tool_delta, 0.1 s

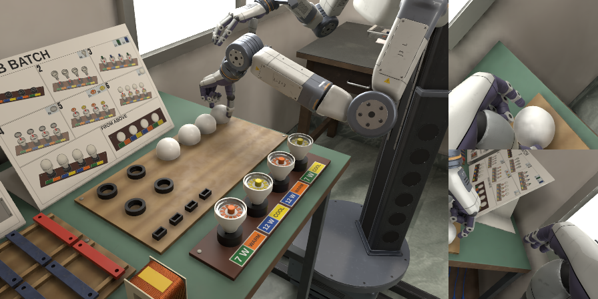R 38 371 1143, -30 94 -15, -84 -34 -43, 96, tips 15 -12 123, 21 106 124, 4 106 125, -13 107 122, -28 104 102. L -5 494 964, 0 100 0, 66 0 -75, 38, tips 15 -11 125, 15 -83 126, 7 -44 74, -10 -40 66, -21 -39 60. Base. Camera 1358, 1 55 84, 100 -1 0

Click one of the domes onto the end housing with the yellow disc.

R500500500t500500500 L501500502500500500478t500493500i500508500m500500500r500500500l500500500 B500500500
